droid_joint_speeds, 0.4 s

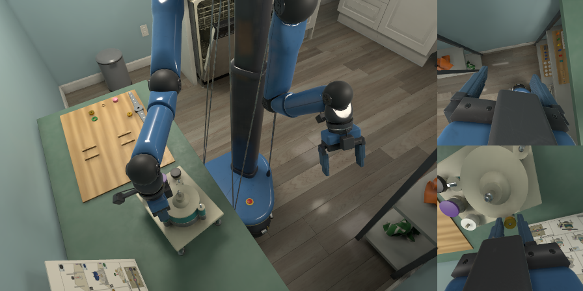R joints -29 50 47 0 -97 -120, 624 84 167, 0 0 -100, 51 86 0, 32. L joints 58 -9 145 0 -109 -18, 254 497 237, 24 40 -88, 66 -73 -15, 94. Torso joints 809. Base. Camera 838 447 930, -52 -35 -78, -52 86 -4

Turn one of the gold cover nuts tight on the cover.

[0.00, 0.01, -0.02, 0.00, 0.00, -1.11, 0.88, 0.00, 0.00, 0.00, 0.00, 0.00, 0.00, 0.00, 0.000, 0.000, 0.000, 0.000]
